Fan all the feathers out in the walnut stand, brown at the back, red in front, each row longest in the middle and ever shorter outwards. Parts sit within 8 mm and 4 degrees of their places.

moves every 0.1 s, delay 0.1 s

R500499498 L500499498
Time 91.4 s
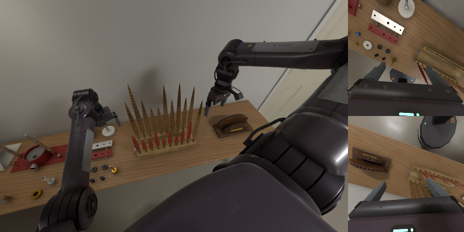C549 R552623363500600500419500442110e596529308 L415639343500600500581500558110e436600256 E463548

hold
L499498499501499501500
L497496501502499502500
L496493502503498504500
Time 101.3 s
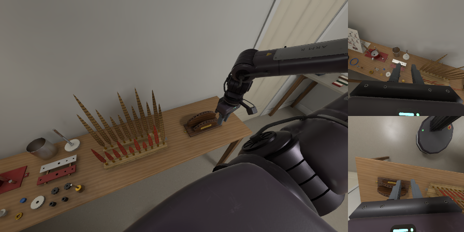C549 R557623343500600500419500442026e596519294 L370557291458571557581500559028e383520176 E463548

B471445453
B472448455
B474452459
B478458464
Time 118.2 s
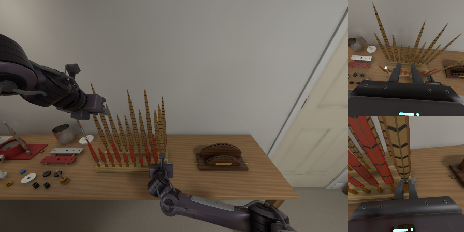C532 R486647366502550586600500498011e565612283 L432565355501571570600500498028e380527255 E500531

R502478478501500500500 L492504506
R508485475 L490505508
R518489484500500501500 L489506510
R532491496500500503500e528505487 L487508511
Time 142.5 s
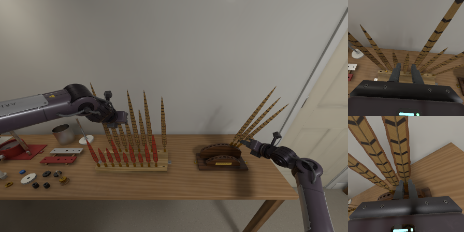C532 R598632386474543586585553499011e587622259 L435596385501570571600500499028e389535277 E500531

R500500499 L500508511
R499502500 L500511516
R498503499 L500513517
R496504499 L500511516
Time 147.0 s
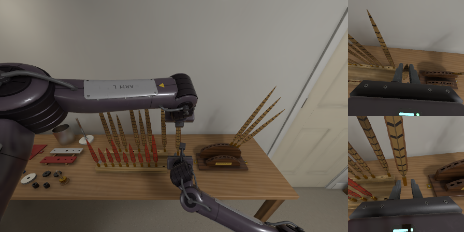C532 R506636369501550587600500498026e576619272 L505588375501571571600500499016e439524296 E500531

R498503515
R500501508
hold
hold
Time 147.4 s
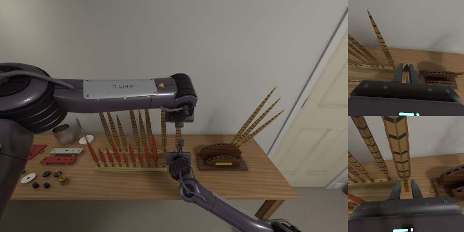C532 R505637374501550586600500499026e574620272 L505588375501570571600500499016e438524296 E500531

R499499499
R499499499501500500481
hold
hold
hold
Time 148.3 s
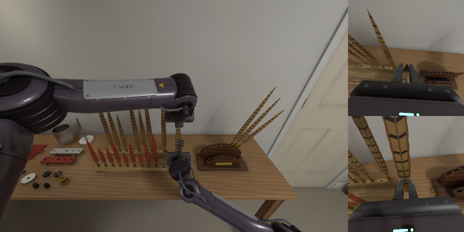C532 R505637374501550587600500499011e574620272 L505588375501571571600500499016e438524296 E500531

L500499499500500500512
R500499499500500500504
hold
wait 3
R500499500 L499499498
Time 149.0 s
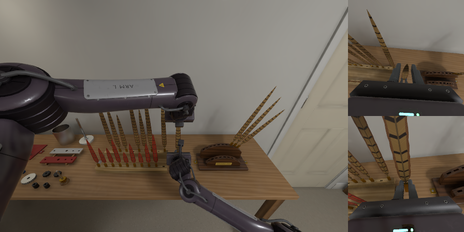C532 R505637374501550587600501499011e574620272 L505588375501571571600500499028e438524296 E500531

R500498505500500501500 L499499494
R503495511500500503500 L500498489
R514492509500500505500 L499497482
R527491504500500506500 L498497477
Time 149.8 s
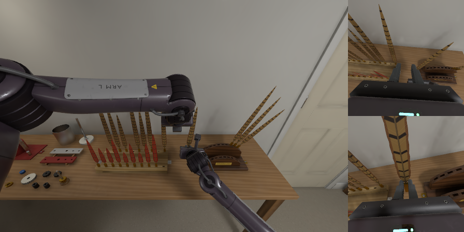C532 R522632378494550586599514499011e579625260 L502586366501570571600500499028e433522294 E500531

R551486499500500509500e497510476 L464492510
R551486499500500510500 L463491511
R551487498500500510500 L462491511
R551488498500500509500 L462491511
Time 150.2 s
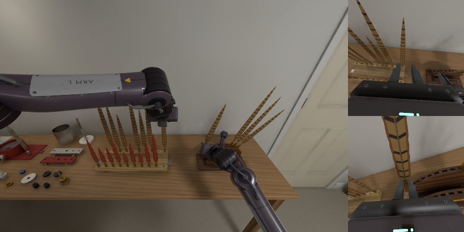C532 R544627377487548587596528499011e578630248 L488583371501571571600500499028e421522291 E500531

R552492499500500509500e502498503 L462491511e475503490
R552496500500500509500e505496506 L463491511e478502489
R552500500500500510500e510494507 L463490511e479504490
R552503500500500510500e515492508 L463491511e480506490
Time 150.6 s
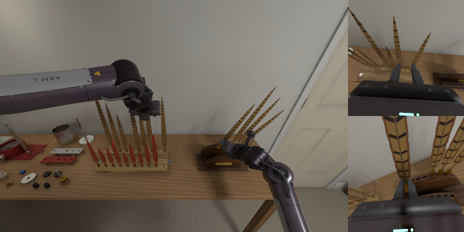C532 R567624376480546587591542499011e579630248 L471579376501571571600500498028e409523287 E500531

R551507501500500509500e516491508 L462491511e482505491
R551511502500500509500e517489509 L463491510e484505491
R550513503500500509500e518487511 L466491509e487505493
R547512503500500508500e518485513 L470493508e490504494
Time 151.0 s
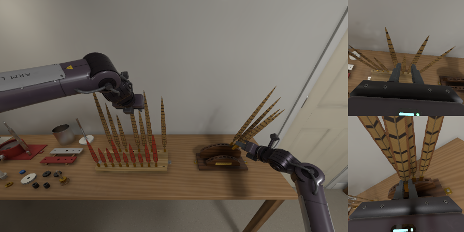C532 R590627377473542587583555499011e586626250 L455575382501571571600500498028e400525282 E500531

R537510506500500507500e515485516 L478494506
R525508511500501505500 L487496503
R511507516499501502500 L493498501
R499506517
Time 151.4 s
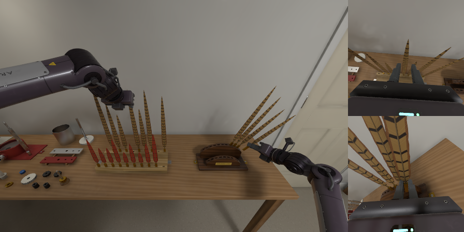C532 R606632380469539587577564499011e593620256 L446573385501571571600500498028e396526279 E500531

R493506511
R492506503
R495503499
hold
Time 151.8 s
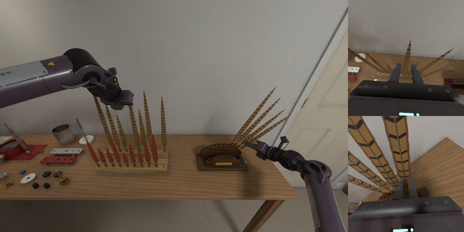C532 R605636385469540586577564498011e592618259 L445573385501571571600500499028e396526279 E500531

R499499499
hold
hold
hold
R498499499501500500500 L499502504
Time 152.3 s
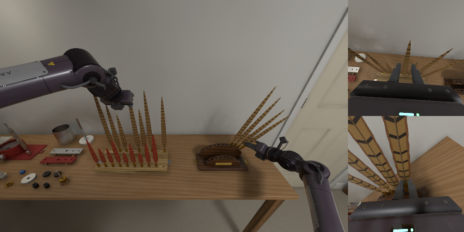C532 R605636385469539586577564498011e592619259 L445573385501571571600500499028e396526279 E500531

R498500499 L500504510
R497502499 L499507516
R496503499 L499507518
R495504499 L499507516
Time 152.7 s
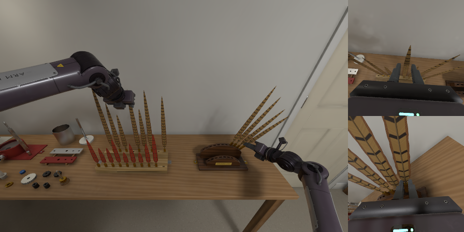C532 R604637385469539587577564499011e591619259 L445576392501571571600500499028e399528283 E500531

R495504498 L499505512
L499502506
hold
hold
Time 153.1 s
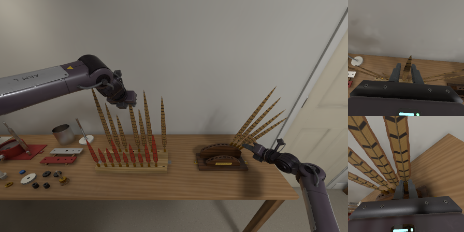C532 R603639385469539587577564499011e591620258 L445577395501571571600500499028e401529285 E500531

hold
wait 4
R497502499 L500500498500500500485
R494505499
R493508498
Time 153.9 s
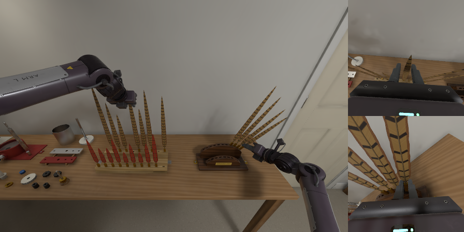C532 R602639385469539587577564499011e591620258 L445577395501571571600500499028e401529285 E500531

R494507498 L499499499
R495505499
R497503499499500500510
R499501498500500500504
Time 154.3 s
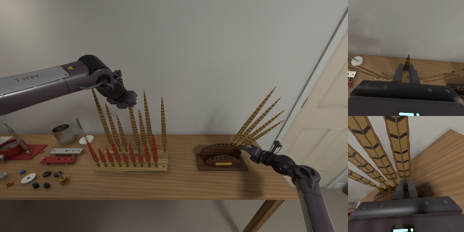C532 R600642385469538587577564499011e589621258 L445577395501571571600500499016e401529285 E500531

hold
hold
hold
hold
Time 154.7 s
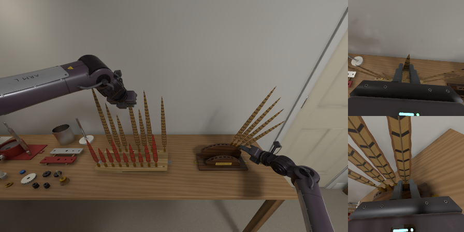C532 R600643385469538587576564499020e589622257 L445577396501571571600500499016e401529285 E500531

R500497498 L499498498
R501496492 L499491498
R501496484e498505492 L499482498
R498494477500500499500e496508486 L500474497
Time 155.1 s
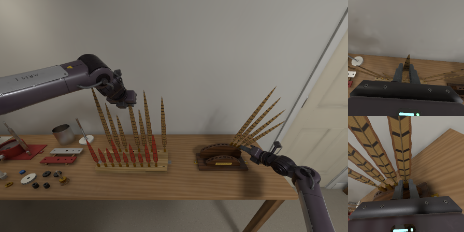C532 R600642384469539587577564499015e589622256 L445576395501571571600500499016e401528285 E500531

R492491474500500498511e495510481 L500470493
R478488480500500495500e491511482 L500476480
R463486487500499492500e485512486 L503485469e491492486
R454485491500500490500 L514492471e497492492
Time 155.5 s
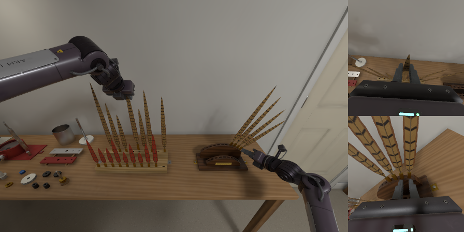C532 R596639375471540587579561499015e586627247 L445565392501571571600500498016e401524282 E500531

R452485492500500490500 L527496478e509492501
R452488493500500490500 L542499486e521491510
R452491493500500490500 L553498491e531491515
R451493493501500490500 L556498492e537491517
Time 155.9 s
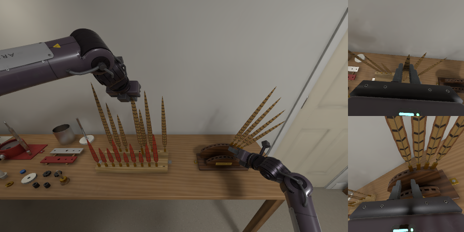C532 R576633372477545587588548498026e579631242 L457563382501570571600500499016e404520281 E500531

R450496492501500490500 L555498491e539492515
R450499492501500490500 L554497491e541493513
R449501492500500489500 L554498491e543494512
R450502492500500489500 L553498492e544496510
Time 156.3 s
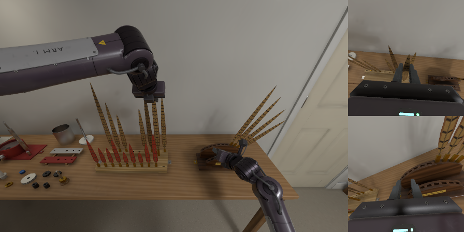C532 R554631369484547587594534499026e573634238 L481562379501571571600500499016e420516287 E500531

R451502492501500490500 L550498493e543498507
R450503493501500490500 L538499494e534500504
R450503492500500490500 L524499495
R449503492500500490500 L510498497
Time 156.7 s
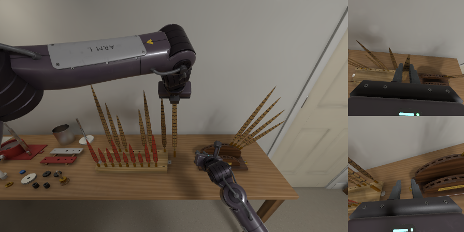C532 R531633367491549587598519499026e576632242 L502562376500571571600501499016e438514290 E500531

R449503492500500490500e501480554
R456504495500500491500e499475555
R465504500500501493500e493477546
R478504510500500496500e489486528
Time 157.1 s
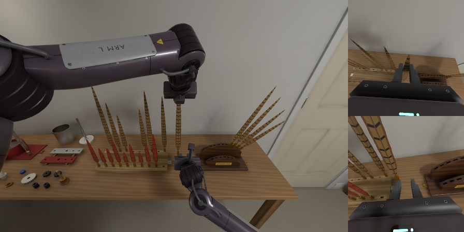C532 R511635365499550587600504499026e579624264 L505562375501571571600500499016e441514289 E500531

R489504517
R496505518
R499504514
R500501507500500500500
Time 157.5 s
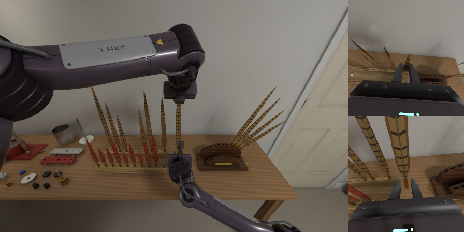C532 R506637372501550587600500499026e573621271 L505562375501571571600500499016e441514289 E500531

R499500501
hold
hold
R500498499500500500481
hold
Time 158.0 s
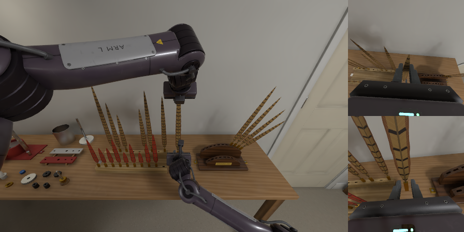C532 R505638373501550587600500499026e573621271 L505562375501571571600500499016e441514289 E500531

hold
hold
hold
hold
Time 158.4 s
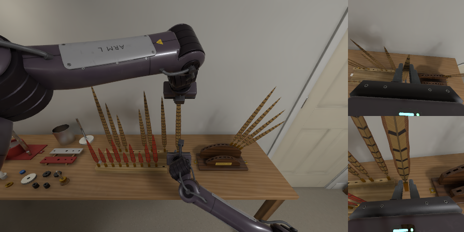C532 R506638373501550586600500499011e573621271 L505562375501571571600500499016e441514289 E500531

L499500499500500500512
hold
R499499499501500500504
hold
hold
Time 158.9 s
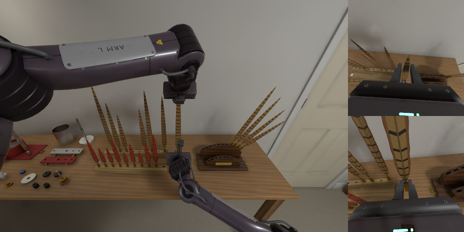C532 R505638373501550587600500499011e573621271 L505562375501571571600500499028e441514289 E500531

L500499498
R500499500 L500499497
R501497505 L500498490
R503495510500500501500 L499497482
R513493509 L494497477
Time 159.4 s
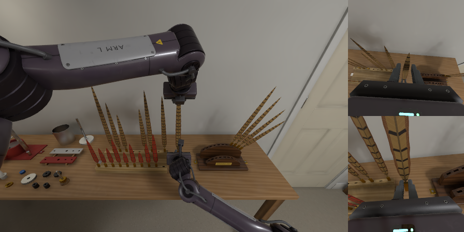C532 R506637375501550587600500498011e573620272 L505562373501571571600500499028e440514289 E500531

R524491504500500501500 L487498477
R536488501500500502500e515509480 L473499488
R543487498500500503500 L459501501e464504495
R546487498500500503500 L449503508e459507493
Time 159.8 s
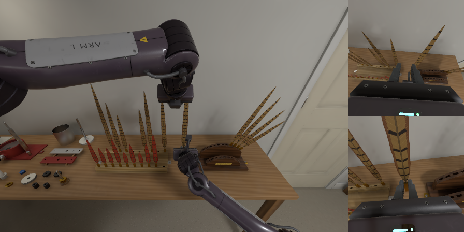C532 R516633378500550587600503498011e577622267 L499561366501570571600500498028e431513287 E500531

R546486498500500502500 L446503509e458509492
R546486497500500502500 L445503509e459512491
R547486498500500502500 L445502509e461513489
R547486498500500503500 L446502509e464514488
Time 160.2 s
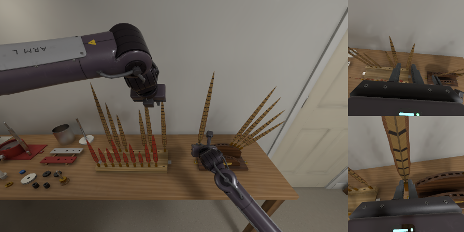C532 R536628376498550587600506499011e582626254 L476563371501571571600500498028e413516283 E500531

R547486498 L446502510e467514487
R548487498500500502500 L446503510e470515486
R548488499499501502500 L446502509e473515486
R547491502499501503500 L446502509e476515486
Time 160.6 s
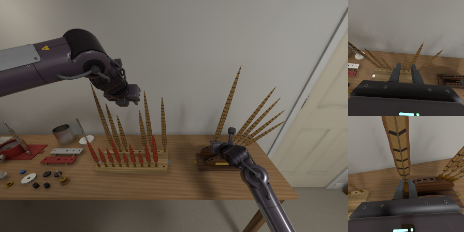C532 R560622376496550587599511499011e578630248 L450564376501571571600500498028e394524276 E500531

R545494506 L446503510e480514487
R535497511500500502500 L446502510e483513488
R524499515 L447502509e485512490
R512503517 L447502509e488511492
